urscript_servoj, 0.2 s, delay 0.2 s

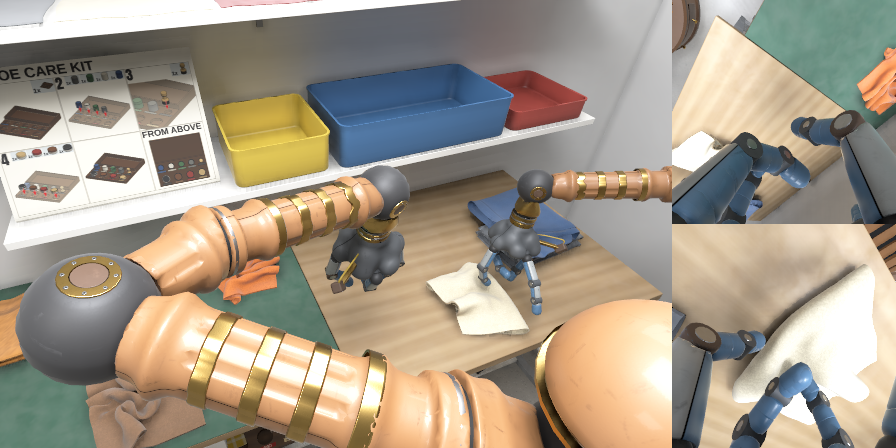R joints 50 79 -103 105 83 -76 -34, 626 -193 65, -7 14 -99, 0 99 14, 57, tips 0 -42 179, 139 0 161, 0 35 179, 21 0 142. L joints 65 103 -93 135 82 -71 -23, 575 243 273, 29 -4 -96, 11 99 -1, 40, tips 0 25 179, -21 0 142, 0 -35 179, -140 0 161. Torso joints 345. Base. Camera 19 506 920, 72 -27 -64, -35 -94 1
servoj([0.8806, 1.3770, -1.8040, 1.8412, 1.4500, -1.3244, -0.5966]) # right
rq_move(180) # right
set_thumb([0.000, -0.042, 0.179]) # right
set_index([0.139, 0.000, 0.161]) # right
set_middle([0.000, 0.035, 0.179]) # right
set_ring([0.021, 0.000, 0.142]) # right
servoj([1.1287, 1.8058, -1.6258, 2.3504, 1.4259, -1.2332, -0.4087]) # left
rq_move(203) # left
set_thumb([0.000, 0.025, 0.179]) # left
set_index([-0.021, 0.000, 0.142]) # left
set_middle([0.000, -0.035, 0.179]) # left
set_ring([-0.140, 0.000, 0.161]) # left
set_torso([0.345])
set_base([0.000, 0.000, 0.0000])

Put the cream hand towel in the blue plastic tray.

servoj([0.8836, 1.3970, -1.7801, 1.8568, 1.4754, -1.3435, -0.5909]) # right
rq_move(181) # right
set_ring([0.020, 0.000, 0.143]) # right
servoj([0.9108, 1.7744, -1.6959, 2.2547, 1.3919, -1.2697, -0.2442]) # left
set_thumb([0.000, 0.025, 0.178]) # left
set_index([-0.020, 0.000, 0.143]) # left
set_ring([-0.139, 0.000, 0.161]) # left
set_base([0.000, 0.000, -0.0001])
